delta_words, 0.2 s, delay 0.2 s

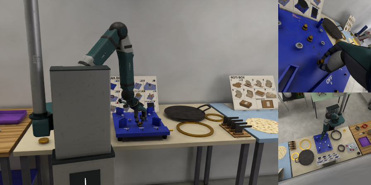R 22 580 1424, 0 100 0, 76 0 65, 8, tips 14 31 124, 17 63 125, 7 45 70. Base. Camera 1464, 1 26 97, 100 -3 0

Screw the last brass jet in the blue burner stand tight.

R right 0 close 8t494512499i507489498m500500499 B500500500
